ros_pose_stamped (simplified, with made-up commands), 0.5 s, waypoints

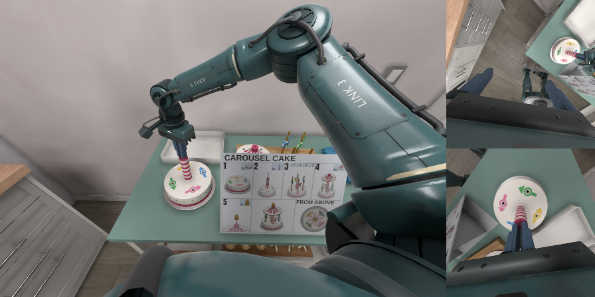R 513 -40 204, 0 -1 -100, 78 62 0, 7. L 457 315 538, 0 0 -100, 0 -100 0, 110. Base. Head -22 41. Camera 106 -32 557, 70 -28 -66, -37 -93 0
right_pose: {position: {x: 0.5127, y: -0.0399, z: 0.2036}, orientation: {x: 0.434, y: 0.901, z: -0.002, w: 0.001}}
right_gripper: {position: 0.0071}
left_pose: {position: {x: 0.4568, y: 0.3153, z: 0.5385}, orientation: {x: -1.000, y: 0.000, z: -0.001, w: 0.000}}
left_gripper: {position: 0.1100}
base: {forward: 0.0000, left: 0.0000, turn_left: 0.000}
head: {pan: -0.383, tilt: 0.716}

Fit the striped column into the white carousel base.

right_pose: {position: {x: 0.5156, y: -0.0408, z: 0.2031}, orientation: {x: 0.808, y: 0.589, z: -0.005, w: -0.002}}
right_gripper: {position: 0.0002}
left_pose: {position: {x: 0.4579, y: 0.3156, z: 0.5379}, orientation: {x: -1.000, y: -0.001, z: 0.000, w: 0.000}}
base: {forward: -0.0002, left: 0.0002, turn_left: 0.000}
